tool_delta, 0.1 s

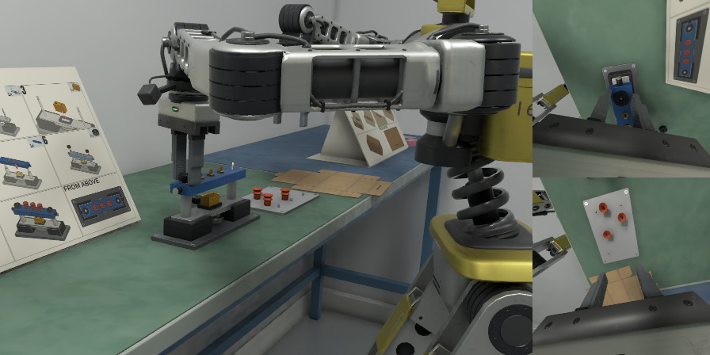R 61 164 1311, 0 100 0, -89 0 46, 51. L -118 220 974, 0 100 0, -64 0 77, 34. Base. Camera 331, 1 22 98, 100 -5 0

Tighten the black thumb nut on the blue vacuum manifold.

R500500500 L500500500500500449500 B500500500
